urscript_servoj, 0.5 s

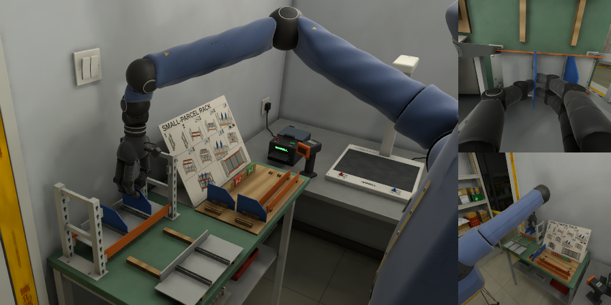R joints 112 12 -118 81 -66 26 69, 876 25 129, 0 8 -100, -1 100 8, 0, tips 0 -10 176, 15 9 178, -15 9 177. Torso joints 609. Base. Camera 150 787 769, 43 -79 -44, -86 -50 6
servoj([1.9510, 0.2129, -2.0585, 1.4148, -1.1493, 0.4483, 1.2095])
rq_move(255)
set_thumb([0.000, -0.010, 0.176])
set_index([0.015, 0.009, 0.178])
set_middle([-0.015, 0.009, 0.177])
set_torso([0.609])
set_base([0.000, 0.000, 0.0000])

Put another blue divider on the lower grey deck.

servoj([1.9374, 0.2042, -2.0641, 1.3913, -1.1453, 0.4467, 1.1969])
set_thumb([0.000, 0.014, 0.162])
set_index([0.015, -0.011, 0.168])
set_middle([-0.015, -0.009, 0.168])
set_base([0.000, 0.000, 0.0001])
